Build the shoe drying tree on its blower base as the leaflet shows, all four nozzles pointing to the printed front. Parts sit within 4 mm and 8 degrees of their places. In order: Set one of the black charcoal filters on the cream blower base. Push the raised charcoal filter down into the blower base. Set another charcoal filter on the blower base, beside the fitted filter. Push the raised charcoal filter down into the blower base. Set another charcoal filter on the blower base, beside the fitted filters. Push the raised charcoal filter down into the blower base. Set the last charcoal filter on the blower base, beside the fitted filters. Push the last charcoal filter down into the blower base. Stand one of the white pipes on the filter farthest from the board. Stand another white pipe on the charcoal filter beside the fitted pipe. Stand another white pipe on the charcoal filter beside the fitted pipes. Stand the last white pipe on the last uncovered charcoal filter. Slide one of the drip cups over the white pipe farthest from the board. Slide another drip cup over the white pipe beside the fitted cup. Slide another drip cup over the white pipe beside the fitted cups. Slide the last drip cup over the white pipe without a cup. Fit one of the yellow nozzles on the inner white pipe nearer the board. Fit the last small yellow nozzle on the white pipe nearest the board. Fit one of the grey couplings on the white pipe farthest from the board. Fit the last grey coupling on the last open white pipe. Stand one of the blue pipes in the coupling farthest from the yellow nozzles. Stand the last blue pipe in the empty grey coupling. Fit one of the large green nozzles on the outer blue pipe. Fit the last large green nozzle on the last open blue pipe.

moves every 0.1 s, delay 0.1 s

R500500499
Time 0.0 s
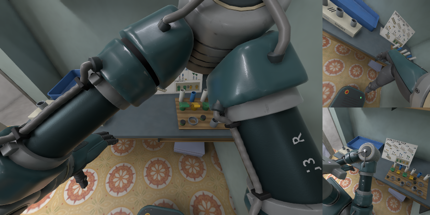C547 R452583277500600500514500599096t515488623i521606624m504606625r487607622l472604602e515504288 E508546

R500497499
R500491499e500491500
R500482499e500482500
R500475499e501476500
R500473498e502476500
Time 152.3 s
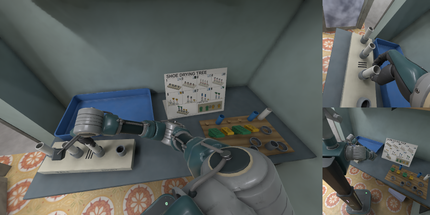C549 R421618302500600500409501541024t516525624i524564625m506565625r490543556l478542551e511612310 E463548

R501503498501500500500t501521494i499491497m500490496r500500501l500500501
R501504498501500502500t503532488i498486495m499485494
R502507498t503533488i498485495
R501510499m499484494r500500499
R500513499500500500500i497484495m500484493l500500499
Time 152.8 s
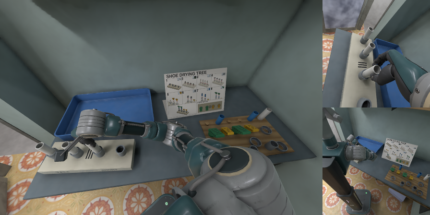C549 R421619302498600500409498541022t516527624i524563625m505565624r490543557l478542552e513613309 E463548

R500515499
R500516499
R500516499
R500514499
R501511499
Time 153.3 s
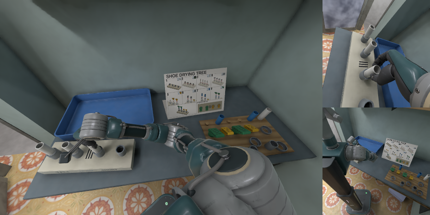C549 R420623302497600500409497541022t516526624i523563625m506564624r490543556l478542551e514614308 E463548

R501508499t503533487m500485494
R501504499
R501502499
hold
hold
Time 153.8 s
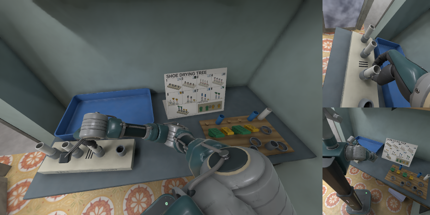C549 R421622302498600500409498541023t516526624i523563625m506564624r490543556l478542551e514614308 E463548

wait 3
Rt501517495i499492497m500492497
Rt500499500i500499500m500499500
Ri500501500m500501500
Rt500499500i500502500m500501500
Rt500499500i500502500m500502500
R500501498t500498500i499502500m500503500
Rt499493500i499510500m500509500r500499504l501499503
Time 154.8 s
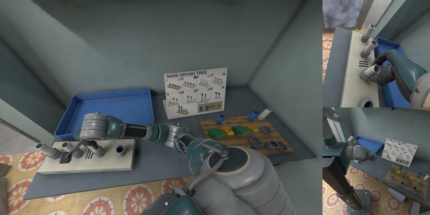C549 R421623302498600500409498541028t516524624i524566625m506567625r490543556l478542551e515614308 E463548

Rt499492500i499514499m500512500
Ri500509500m500507500r500498507l501498506
Rl500499504
Rr500501503l500500503
Rt500501500r500500502l500500502
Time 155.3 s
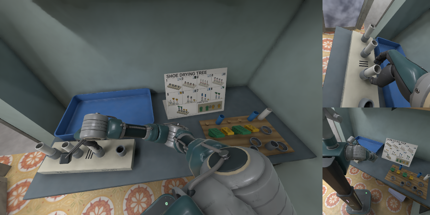C549 R421623302498600500409498541047t515516624i523578625m506578625r490541563l478540556e515614308 E463548

Rt500501500r500500502
Rr500499503
Rr500499501l500500501
Rr500499501
R500492498
R500480499l501499501
R502466504
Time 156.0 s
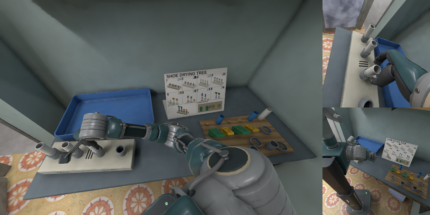C549 R421621302498600500409498541046t515516624i523578626m506577625r490540566l478540559e514614308 E463548

R504458512
R509459525500501500500
R514468539500503500500
R518481549499506501500
R521492554499509502500
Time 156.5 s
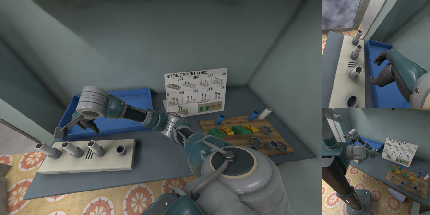C549 R426603314498600500410498544046t515516624i523578626m506577625r490540566l479539560e512606315 E463548

R526499552498512502500
R533502548498515503500
R540504542497518504500
R546504537498519504500
R550504532498519504500
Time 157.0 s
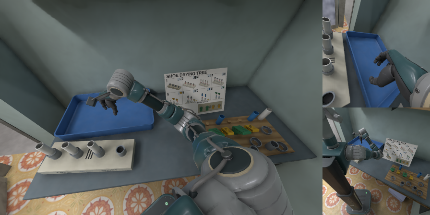C549 R441603339492600497424496564046t515516624i523578626m506577625r490540566l479539560e527605318 E463548

R552504528498519505500
R554505524497519505500
R556505522497519505500
R557505520497519505500
R557505518497519505500
